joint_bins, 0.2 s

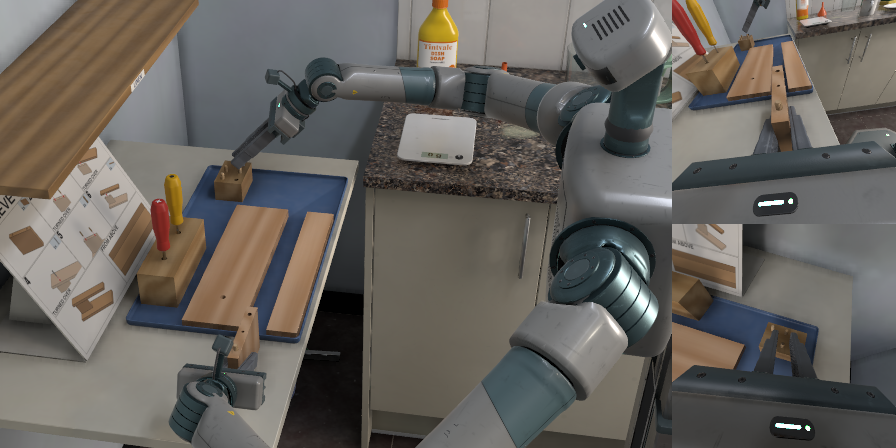R joints 53 58 -47 90 -118 55 13, 782 -446 86, 69 16 -71, 21 -98 -1, 22. L joints 49 46 -60 93 -59 52 -70, 610 103 31, 4 -90 -43, -100 -4 0, 18. Torso joints 740. Base. Camera 201 1258 1136, 17 -81 -56, -98 -21 0

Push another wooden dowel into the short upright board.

125 127 128 127 126 125 128 43 128 128 128 128 128 128 128 0 128 128 128 128
